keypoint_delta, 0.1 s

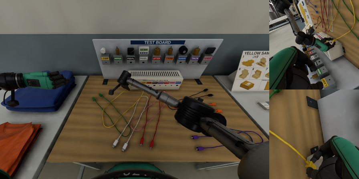R -51 507 492, 38 91 19, -59 8 80, 3, tips 16 34 124, 16 60 125, 7 45 63, -10 43 56, -22 42 51. L -361 321 382, 29 37 88, -94 -6 34, 15, tips 15 -25 124, 15 -67 125, 6 -44 74, -10 -40 66, -21 -39 60. Base. Head 0 43. Camera 570, 0 73 69, 100 0 0

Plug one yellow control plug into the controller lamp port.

R484493496492501517494500507t504533484i507467483m500500501r500499501l500500501 Lt500499499i499500500m500500499r500500500l500500500 B500500500
